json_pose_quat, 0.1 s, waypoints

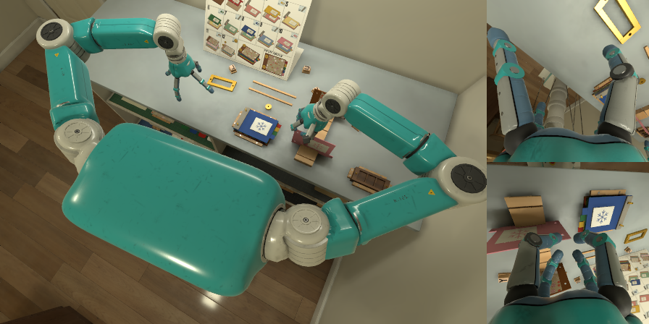R 392 -193 139, 3 32 -95, 77 60 22, 27, tips 0 -21 123, 20 0 122, 0 20 123, -20 0 122. L 408 230 159, 0 0 -100, 100 -9 0, 124, tips 0 69 123, 92 0 112, 0 -68 123, -96 0 109. Base. Camera -12 -202 845, 29 19 -94, 38 -92 -6
{"right": {"position": [0.392, -0.193, 0.139], "rotation": [0.056, -0.421, -0.892, -0.153], "gripper": 0.027, "thumb": [0.000, -0.021, 0.123], "index": [0.020, 0.000, 0.122], "middle": [0.000, 0.020, 0.123], "ring": [-0.020, 0.000, 0.122]}, "left": {"position": [0.408, 0.230, 0.159], "rotation": [0.001, 0.737, 0.675, -0.001], "gripper": 0.124, "thumb": [0.000, 0.069, 0.123], "index": [0.092, 0.000, 0.112], "middle": [0.000, -0.068, 0.123], "ring": [-0.096, 0.000, 0.109]}, "base": [0.000, 0.000, 0.000]}

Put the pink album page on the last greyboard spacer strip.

{"right": {"position": [0.385, -0.273, 0.153], "rotation": [0.079, -0.414, -0.884, -0.204], "gripper": 0.032, "thumb": [0.000, -0.023, 0.124], "index": [0.023, 0.000, 0.123], "middle": [0.000, 0.023, 0.124], "ring": [-0.022, 0.000, 0.123]}, "left": {"position": [0.408, 0.230, 0.158], "rotation": [0.002, 0.738, 0.675, -0.003], "gripper": 0.123, "thumb": [0.000, 0.068, 0.123], "index": [0.096, 0.000, 0.108]}}
